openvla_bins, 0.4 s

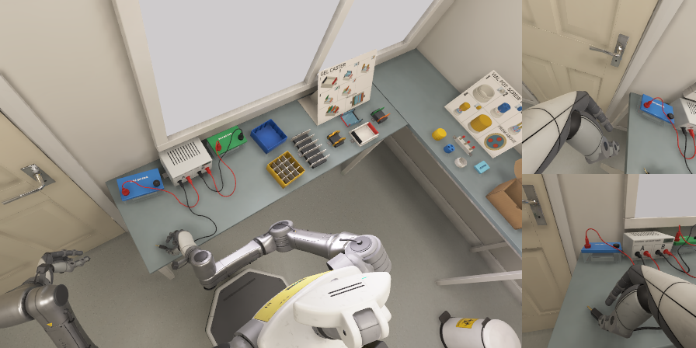R -371 286 1146, -71 37 60, -14 -91 38, 10, tips 16 32 134, 16 69 135, 7 47 80, -11 43 71. L -563 258 894, 46 -1 89, 84 34 -43, 10, tips 15 -32 134, 16 -69 136, 7 -48 80, -11 -43 72. Base. Camera 2029, 18 -41 -89

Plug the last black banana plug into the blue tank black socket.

115 135 140 128 128 128 23 128 128 128 128 128 128 128 128 128 128 128 128 128 128 128 128 128 128 25 128 128 128 128 128 128 128 128 128 128 128 128 128 128 128
